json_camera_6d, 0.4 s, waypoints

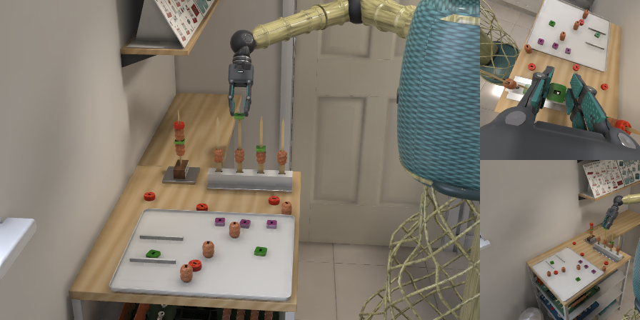R -3 -166 2138, -6 97 -22, -100 -4 8, 33. Base. Camera 1049, 0 -90 -43
{"arm": {"position": [-0.003, -0.166, 2.138], "rotation": [-0.065, -0.220, -0.973, -0.996, -0.040, 0.076], "gripper": 0.033}, "base": [0.000, 0.000, 0.000]}

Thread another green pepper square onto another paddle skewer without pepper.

{"arm": {"position": [-0.002, -0.113, 2.163], "rotation": [-0.066, -0.218, -0.974, -0.996, -0.041, 0.076], "gripper": 0.023}, "base": [0.000, 0.000, 0.000]}
